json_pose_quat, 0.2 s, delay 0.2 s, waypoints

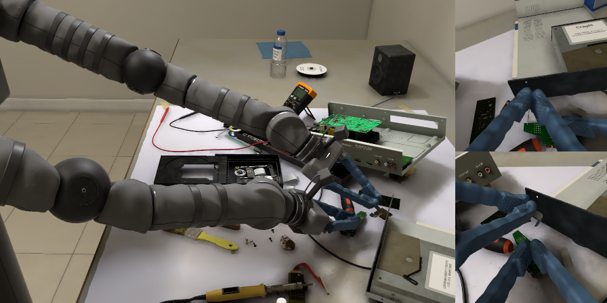R 829 55 31, 80 37 -47, 43 -91 1, 0. L 876 81 68, 79 -33 -52, -53 -80 -28, 0. Camera 587 -679 666, -3 85 -53, 100 3 0
{"right": {"position": [0.829, 0.055, 0.031], "rotation": [0.108, -0.837, -0.189, -0.503], "gripper": 0.000}, "left": {"position": [0.876, 0.081, 0.068], "rotation": [0.017, 0.814, -0.314, 0.489], "gripper": 0.000}}

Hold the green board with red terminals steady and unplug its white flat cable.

{"right": {"position": [0.821, 0.050, 0.006], "rotation": [0.106, -0.847, -0.185, -0.488]}, "left": {"position": [0.879, 0.079, 0.079], "rotation": [0.014, 0.814, -0.316, 0.487]}}
